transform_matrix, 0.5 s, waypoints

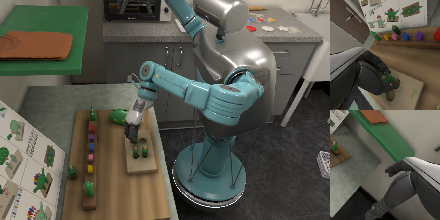R 461 -155 347, 0 0 -100, 100 0 0, 96, tips 15 -12 123, 21 106 124, 4 106 125. L 538 271 74, 3 -1 -100, -57 -82 -1, 18, tips 15 -29 124, 21 -62 126, 4 -62 125. Base. Camera 643 907 720, -24 -73 -63, -97 25 8
right matrix: 0.000 1.000 0.000 0.461 1.000 0.000 0.000 -0.155 0.000 0.000 -1.000 0.347; gripper: 0.096; thumb: 0.015 -0.012 0.123; index: 0.021 0.106 0.124; middle: 0.004 0.106 0.125
left matrix: 0.821 -0.570 0.027 0.538 -0.570 -0.821 -0.006 0.271 0.025 -0.011 -1.000 0.074; gripper: 0.018; thumb: 0.015 -0.029 0.124; index: 0.021 -0.062 0.126; middle: 0.004 -0.062 0.125
base: 0.000 0.000 0.000

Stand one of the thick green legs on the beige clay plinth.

right matrix: 0.000 1.000 0.000 0.460 1.000 0.000 0.000 -0.155 0.000 0.000 -1.000 0.347
left matrix: 0.820 -0.570 0.051 0.538 -0.571 -0.821 -0.004 0.271 0.044 -0.026 -0.999 0.067; gripper: 0.004; thumb: 0.017 -0.043 0.121; index: 0.020 -0.051 0.122; middle: 0.004 -0.059 0.123
